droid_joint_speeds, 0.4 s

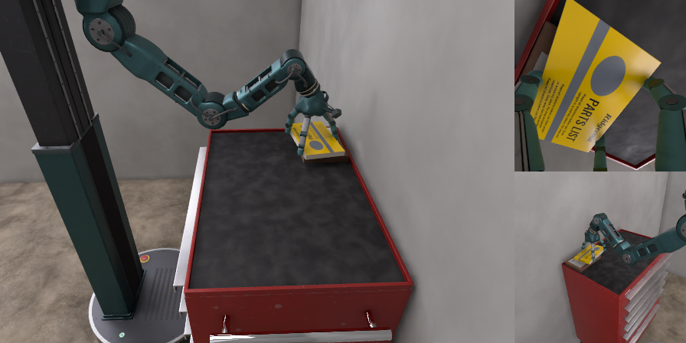R joints 5 42 87 8 -94 169, 613 -32 60, -6 -1 -100, -99 -16 6, 148, tips 0 -94 147, 65 38 154, -67 39 153. Torso joints 713. Camera 428 -972 592, 3 82 -57, 100 -4 0

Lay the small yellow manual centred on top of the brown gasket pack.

[-0.19, 0.11, -0.37, -0.10, 0.28, 0.09, 0.11, 0.000, 0.000, 0.000, 0.000, 0.000, 0.000, 0.000, 0.003, 0.001, 0.000]
